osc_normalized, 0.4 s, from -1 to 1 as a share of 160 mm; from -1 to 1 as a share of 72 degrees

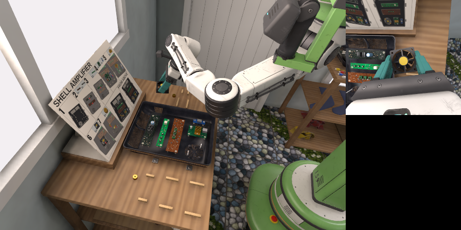R 849 43 130, 43 17 -89, 37 -93 0, 59. Base. Camera 548 789 778, 21 -66 -72, -93 -37 7

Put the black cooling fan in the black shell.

[-0.454, 0.396, 0.003, 0.000, -0.002, -0.048, -0.02, 0.000, 0.000, 0.000]
